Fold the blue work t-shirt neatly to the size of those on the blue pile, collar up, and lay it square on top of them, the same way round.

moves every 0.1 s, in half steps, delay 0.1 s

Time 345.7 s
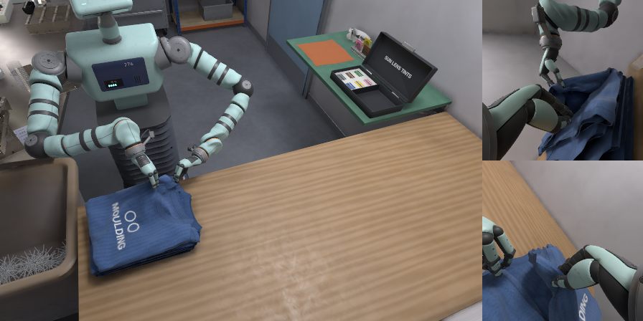C549 R436706404512598483557479420001t513530606i518544606m504544607e343681423 L449723419457565437536576554000t512465603i519459605m503460605e511688519

L491512496498502500500
L493510497
R498496502 L497508496500500500500
L499504494t501494498i499505498m500503499
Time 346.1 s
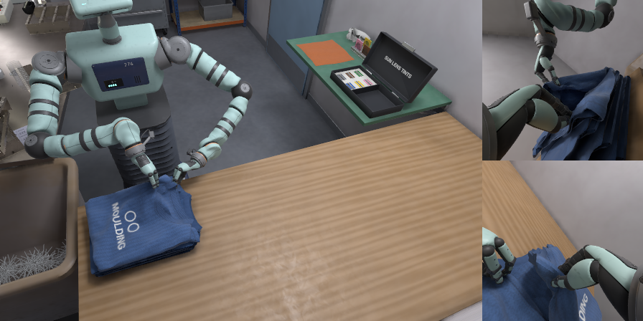C549 R436706404512598483557479420001t513530606i518544606m504544607e343681423 L448727418456564437537577552000t512465603i519459605m503460605e509689516

L499502494t503480490i498515492m501508496
L499500494t505469481i496522486m501512493
L499496492t506469480i497522486
L501496492t507471481
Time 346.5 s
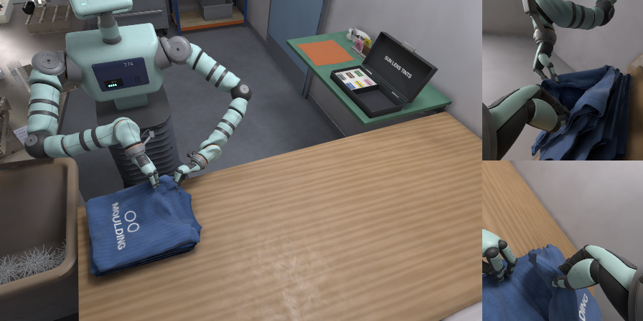C549 R436706404512598483557479420001t513530606i518544606m504544607e343681423 L448728416456564437537577552000t510461602i517464603m503461605e509689514

L501498492
L500498490500502500500
L500496490t507471482i497519488
L500496490
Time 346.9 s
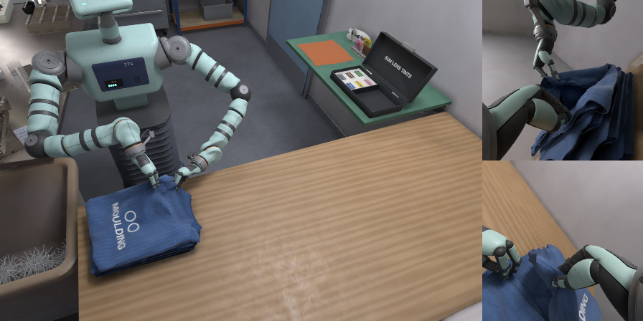C549 R436706404512598483557479420001t513530606i518544606m504544607e343681423 L449728413456564437537577552000t511461602i517464603m504461605e508688511

L500496490500502500500
L502496489t507471481m501512492
L500498490
L500496490500502498500i497520487
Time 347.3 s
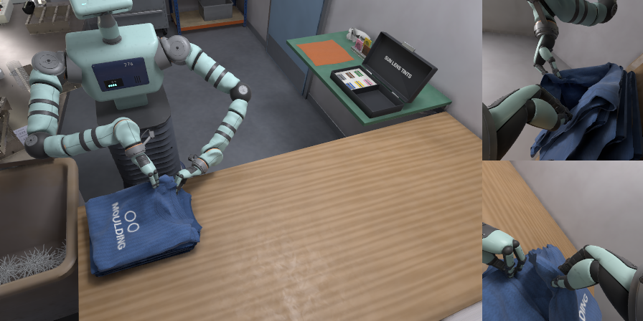C549 R436706404512598483557479420001t513530606i518544606m504544607e343681423 L449728411455564438537577552000t511460602i518464603m503461605e508686508

L500496490t507471481
L501496492
L501496492m502512493
hold
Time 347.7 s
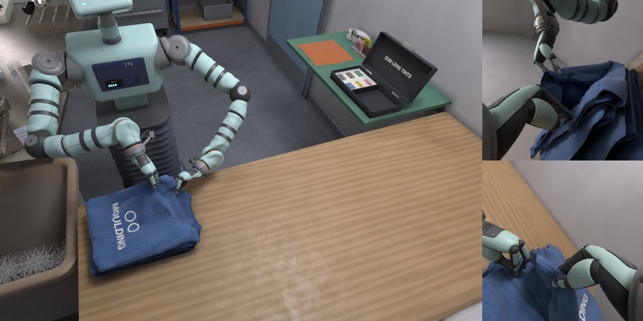C549 R436706404512598483557479420001t513530606i518544606m504544607e343681423 L450728408455564438538577551000t511459602i517464603m503461605e507685506

Li497520487
hold
Lm502513492
hold
Lt507471481
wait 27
L498492502500502500500
L496486503
